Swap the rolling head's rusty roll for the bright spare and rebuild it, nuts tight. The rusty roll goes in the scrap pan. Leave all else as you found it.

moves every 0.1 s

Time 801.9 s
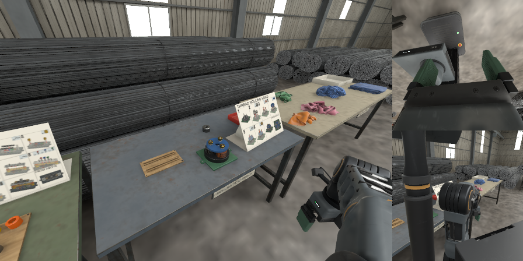C532 R590613309500600500600500503094e533542251 E498532

hold
R500498500
R500495500e500495500
R500489500e500488500
R500484500e500482500
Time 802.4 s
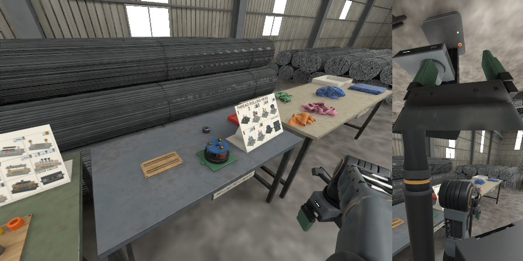C532 R590613309500600500600500503094e532543251 E498532

R500480500e500480500
R500476500e500479499
R500473500e499479499
R500475500e500479500
R500479500e500479500
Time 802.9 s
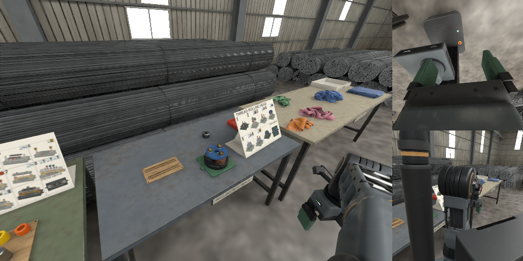C532 R590611309500600500600500503094e532543250 E498532

R500480500e500479500
R500479500e500479500
R500480500e500479500
R500479500e500479500
R500480500e501479501
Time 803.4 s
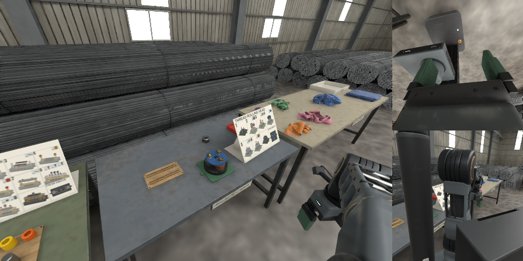C532 R590611309500600500600500503094e532543250 E498532

R500479500e500479500
R500479500e500479500
R500478500e500479500
R500479500e500479500
R500481500e501479501
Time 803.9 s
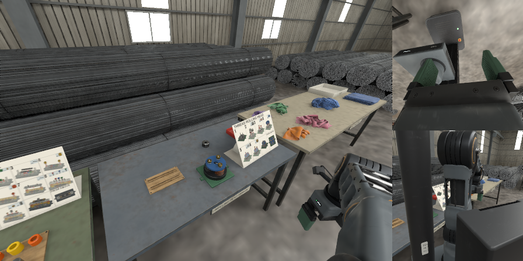C532 R590611309500600500600500503094e532543250 E498532

R500479500e500479500
R500479500e500479500
R500479500e500479500
R500480500e501478501
R500482501e501478501
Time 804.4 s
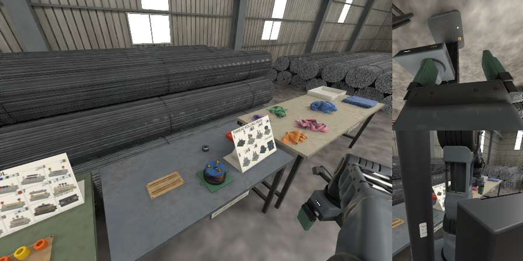C532 R590612309500600500600500503094e532543250 E498532

R500487500e502481502
R500493500e501489501
hold
hold
hold
hold
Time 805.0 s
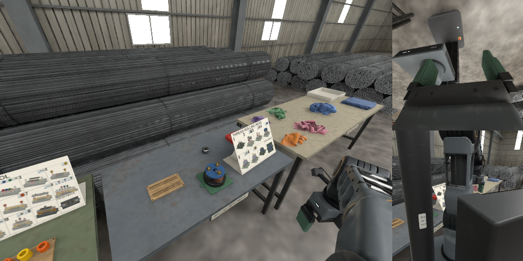C532 R590613309500600500600500503094e533542251 E498532

hold
B502500497
B504500491
B508500483
B512500475
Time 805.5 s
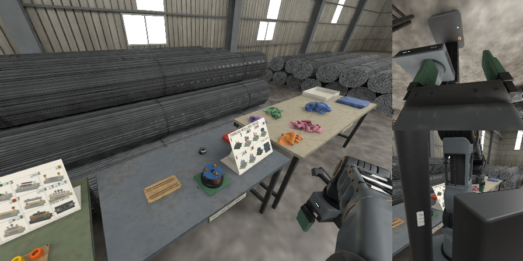C532 R590613309500600500600500503094e532542250 E498532

R501500500 B515500468
B518499461
B521499455
B524499450
B527499445
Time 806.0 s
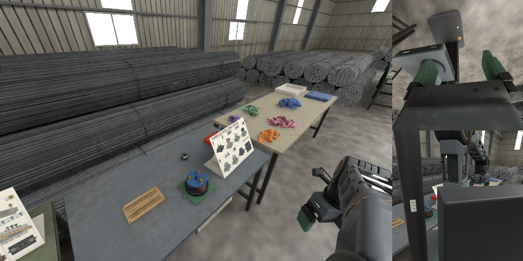C532 R590613309500600500600500503094e533542249 E498532

B530498438
B533498433
B535498429
B536497426
B538497421
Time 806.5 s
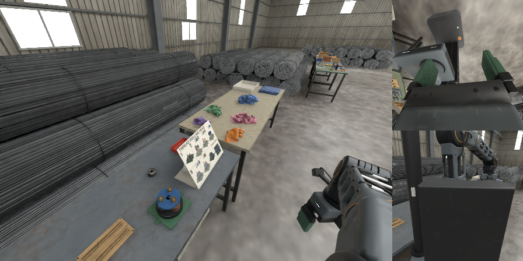C532 R590613309500600500600500503094e533542251 E498532

R501500500 B539497421
B540497419
B541497416
B542496414
B541496415
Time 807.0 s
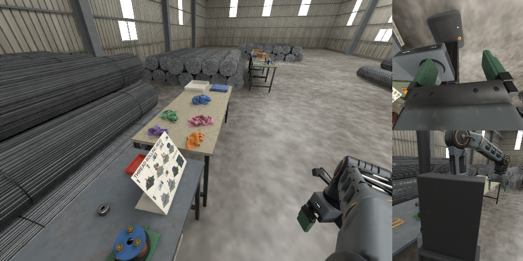C532 R591613309500600500600500503094e533542248 E498532

B541496416
B541497418
B541497418
B540497419
B538497422
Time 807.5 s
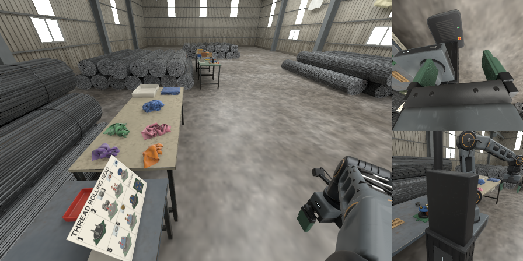C532 R591613309500600500600500503094e533542248 E498532

B536497427
B534497431
B532497435
B529497440
B527498447
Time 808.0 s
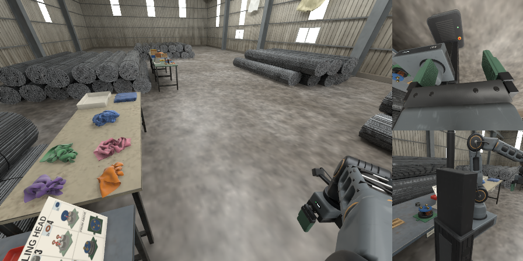C532 R590613309500600500600500503094e533542250 E498532

B525498452
B521498457
B518498462
R500499499 B515499469
B511499477
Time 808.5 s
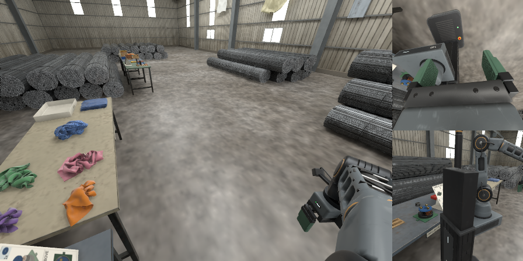C532 R590613309500600500600500503094e533542250 E498532

R499500500 B508499483
B505499489
hold
B501499501
B502499506
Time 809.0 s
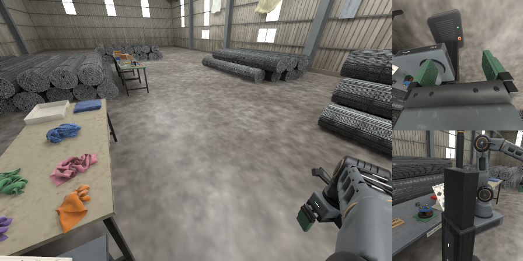C532 R590613309500600500600500503094e532542251 E498532

R500500501 B504499512
B506499519
B507499524
B509499530
B511499534
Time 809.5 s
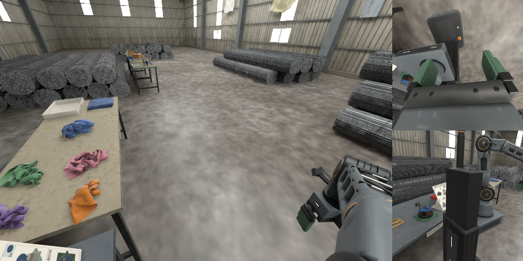C532 R590613309500600500600500503094e533542250 E498532

B512499540
B514500546
R499500500 B515500551
B517500556
B518500560
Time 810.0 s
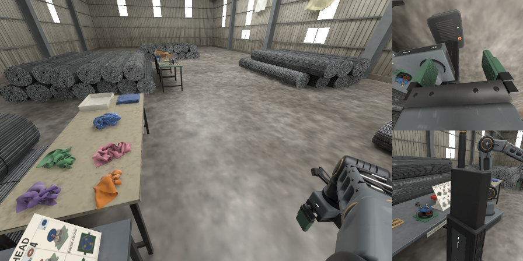C532 R590613309500600500600500503094e533542250 E498532

B520500565
B521501571
B522501576
B523501579
B524502580
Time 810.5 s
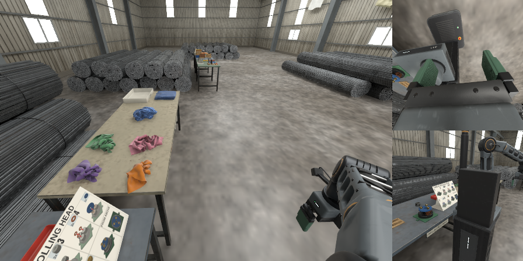C532 R590613309500600500600500503094e533542250 E498532

B525502584
B526502587
B527503589
B528503592
B529503593
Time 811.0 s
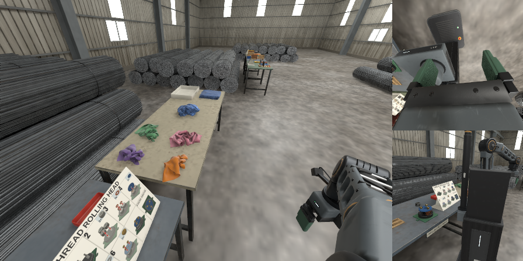C532 R590613309500600500600500503094e533542249 E498532

B529503593
B529504594
B530504595
B530504593
B530504591
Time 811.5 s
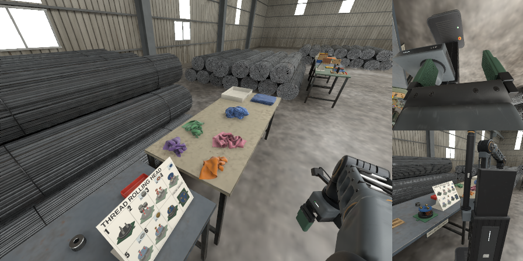C532 R590613309500600500600500503094e532542250 E498532

B530504592
B531504591
B530504589
B529504586
B529504585
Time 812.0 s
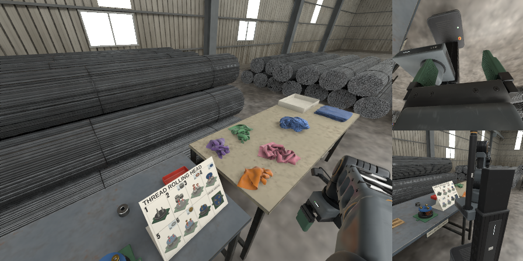C532 R590613310500600500600500503094e533542250 E498532

B529504584
B528504581
B528503578
B527503578
B526503576
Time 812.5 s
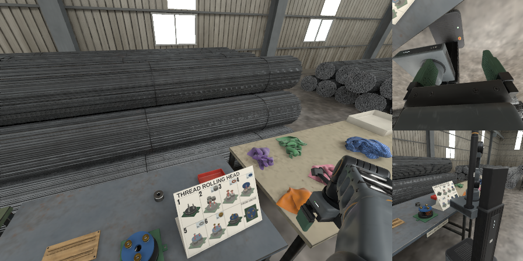C532 R590613309500600500600500503094e532542250 E498532

B525503575
B524503572
B524503570
B523503566
B521503562
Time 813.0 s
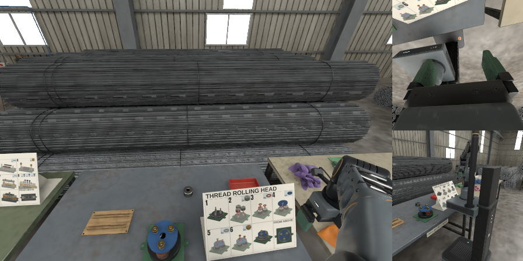C532 R590613309500600500600500503094e533542249 E498532

B520503559
B519503555
B518502550
B516502545
B515502543
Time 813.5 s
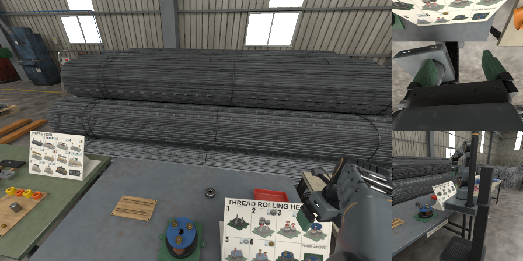C532 R590613309500600500600500503094e533542250 E498532

B513502540
B512502535
B511502531
B509502526
B508502522
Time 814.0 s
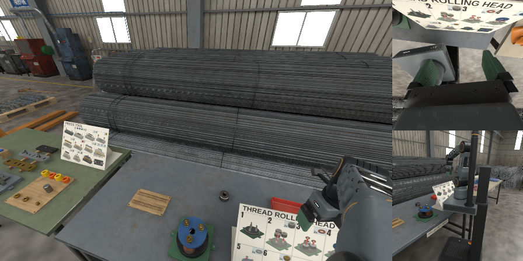C532 R590613309500600500600500503094e533542250 E498532

B506502519
B505502515
R501500499 B503502511
hold
hold
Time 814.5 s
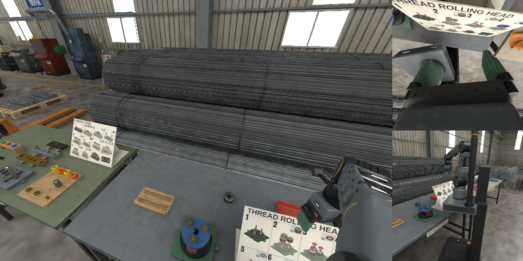C532 R590613309500600500600500503094e532542251 E498532

B500500500
E494510
E478536
E459568
E443594
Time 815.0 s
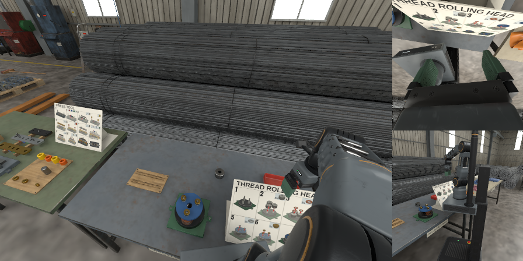C541 R581610320500600500599500513094e530538255 E492542

E439601
E448586
E467555
hold
hold
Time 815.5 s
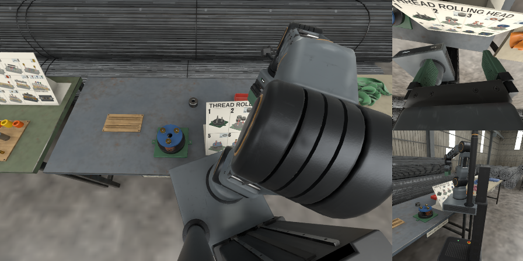C562 R560604340500600500594500534094e524532267 E480562

hold
hold
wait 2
R487498501500509500460
R472498502500520500460
R458506502500530500460
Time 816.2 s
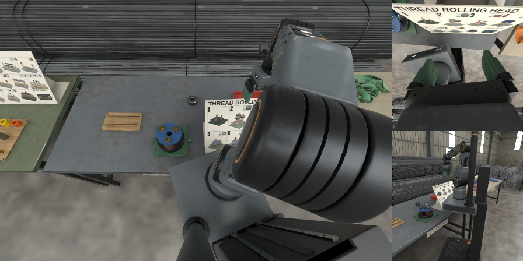C562 R554603341501600500598499521094e524533264 E480563

R449516502500537501500
R444524501500540501500
R445527500500540501460
R445529498500539501462
R446531496500539501500
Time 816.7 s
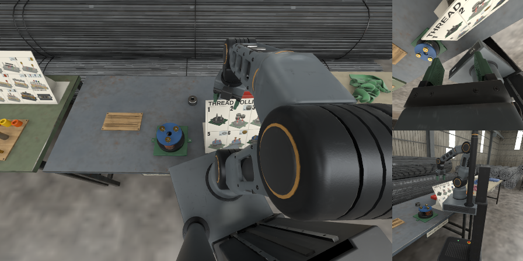C562 R526615342501600500588499453060e531532264 E480563

R447531495500539501500
R447532494500539501500
R448533493500538501500
R448535492500538501500
R450535490500538501500
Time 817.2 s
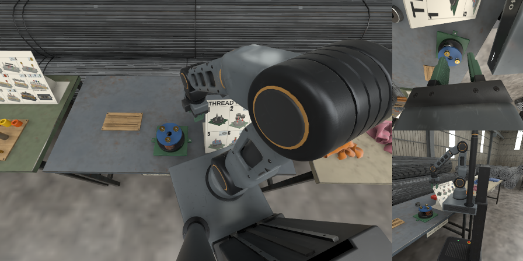C562 R498633339501600500537499407040e530531279 E480563

R450536489500537501500
R452537489501536501500
R453539488501535500500
R458539488500531501500
R464538490500526501500
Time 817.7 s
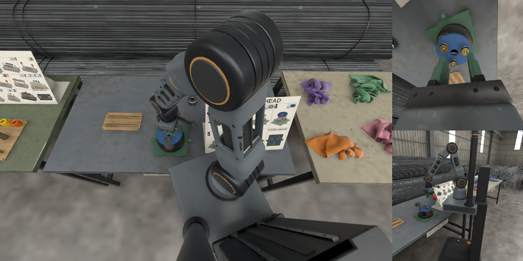C562 R473653333501600500474500403040e511535297 E480563

R477531493500518501500
R487523495500511501500
R494512498
hold
hold
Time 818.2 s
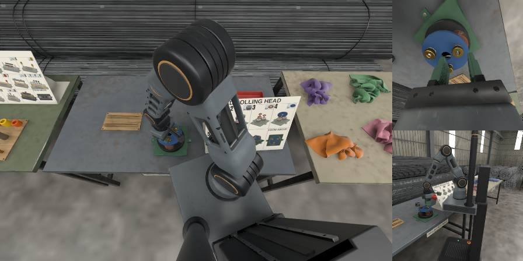C562 R466663330500600500457500410040e500540302 E480563

hold
R500512500
R500522500
R500525500
R500521500500500500460
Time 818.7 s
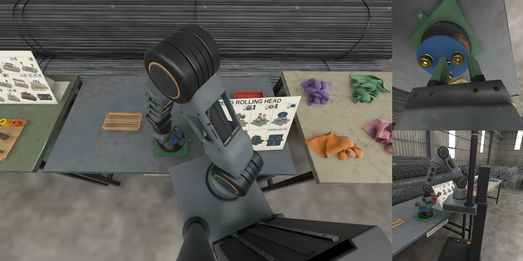C562 R466672330500600500457500410040e496544306 E480563

R500512500
hold
hold
hold
hold
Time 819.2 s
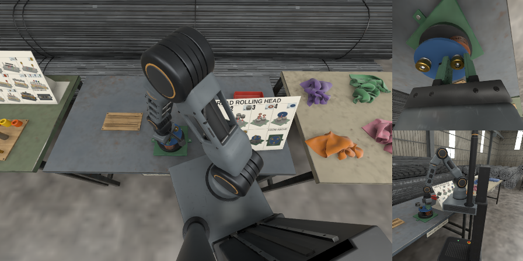C562 R466673330500600500457500410026e493546308 E480563

hold
R500500500
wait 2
R500500500500475500500
R500500500500450500500
R500500499500440500500
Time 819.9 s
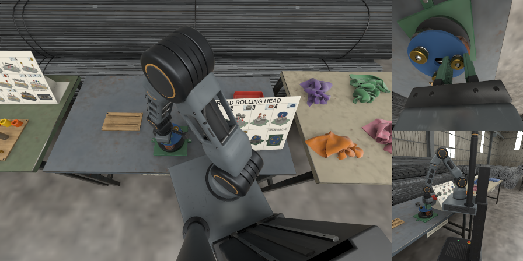C562 R466673330500600500502500400025e493546308 E480563

R500500499500440501500
R501500500500440501500
R501500500500440500500
R501500500500439500500
R501500500500439500500
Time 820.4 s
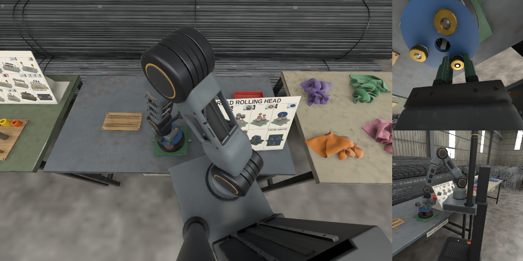C562 R466673330500600500591500458025e493546308 E480563

R501500500500439500500
R501500500500440500500
R501500500500439500500
R501500500500439500500
R501500501500439500500
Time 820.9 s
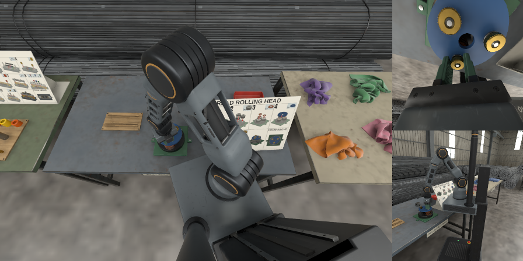C562 R467673330500600500578500563025e494546308 E480563

R501500501500439500500
R501500501500439500500
R501500501500440500500
R500500501500440500500
R500500501499440500500
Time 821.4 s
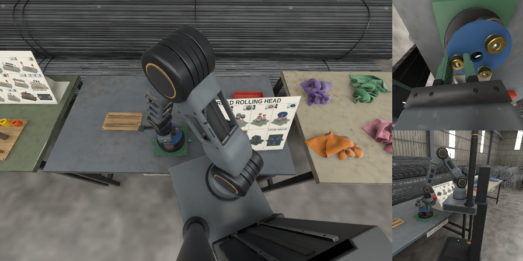C562 R467673330500600500489500599025e494546308 E480563

R500500501499439500500
R500500501500440500500
R500500501500439500500
R500500501500439500500
R500500501500439500500
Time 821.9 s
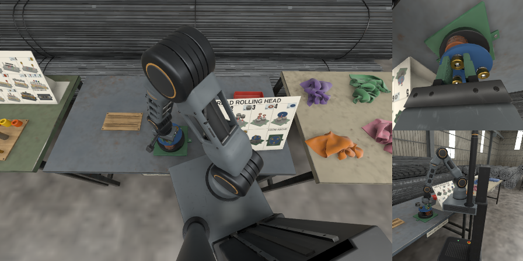C562 R467673330500600500402500522025e494546308 E480563

R499500500500440500500
R499500500500440500500
R500500500500443500510
R500500500500464500509
R500500500500486500500
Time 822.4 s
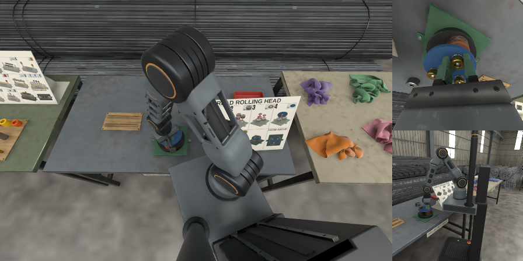C562 R466673330500600500421500439025e494546308 E480563

hold
hold
hold
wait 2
R500500500500525500500
R500500500500550500500
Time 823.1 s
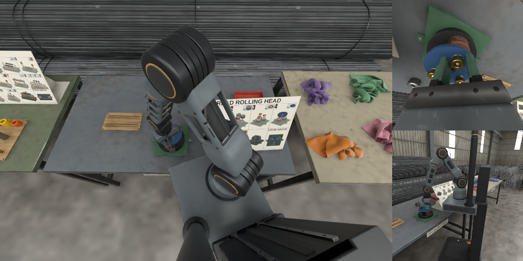C562 R466673330500600500413500450034e494546308 E480563

R500500500500560500500
R500500500500561500500
R500500500500561500500
R500500500500560500500
R500500500500561500500
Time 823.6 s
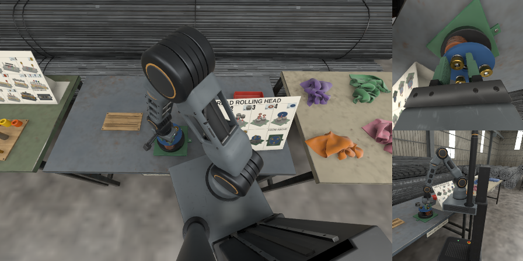C562 R466673330500600500411500546034e494546308 E480563

R500500500500561500500
R500500500500560500500
R500500500500560500500
R500500500499560500500
R500500500499560500500
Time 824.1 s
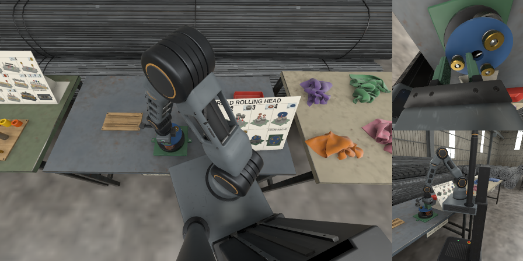C562 R466673330500600500513500599034e494546308 E480563

R501500500500561500500
R501500500500561499500
R500500500500560499500
R499500501500560500500
R500500500500561500500
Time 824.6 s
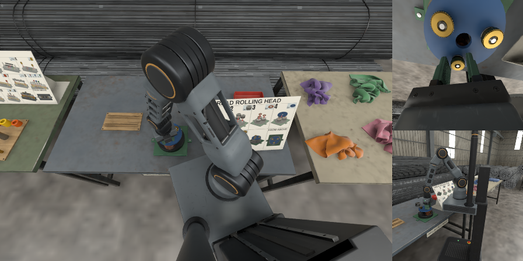C562 R466673330500600500595500531034e494546308 E480563

R501500500500560500500
R500500500500560500500
R500500500500560500500
R500500500500561500500
R500500500500557500466
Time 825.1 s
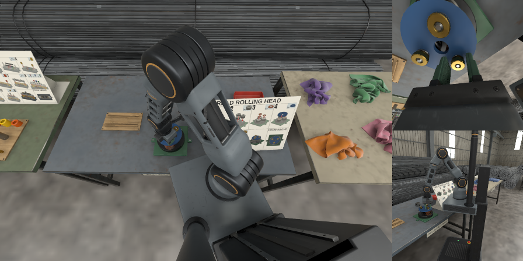C562 R466673330500600500569500428034e494546308 E480563

R500499500500536500500
hold
hold
hold
hold
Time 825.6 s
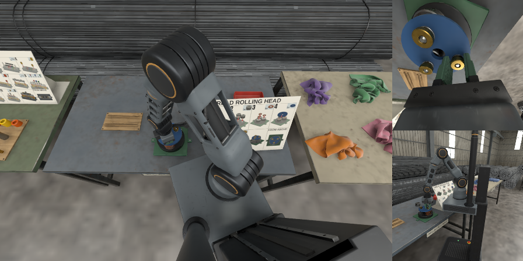C562 R466673330500600500544500410026e494546308 E480563

R500500500500496500500
R500500500500475500500
R500500500500453500500
R500500500500442500500
R500500500500440500500
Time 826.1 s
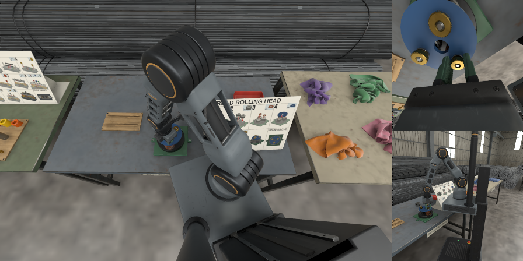C562 R466673330500600500579500439026e494546308 E480563

R500500500500439500500
R500500500500439500500
R500500500500440501500
R500500500500440501500
R500500500500439501500
